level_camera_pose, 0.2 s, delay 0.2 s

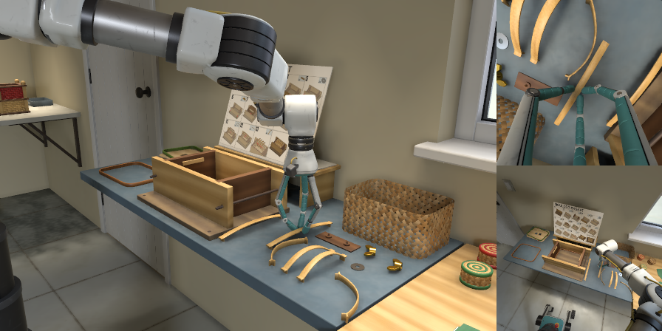R 129 458 999, 2 100 -2, -62 3 78, 13, tips 0 -17 199, 9 7 199, -8 7 199. Base. Camera 483, 0 28 96, 100 0 0
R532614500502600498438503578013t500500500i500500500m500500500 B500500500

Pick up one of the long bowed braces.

R528603495502600498450503586000t500504499i498497499m502496499
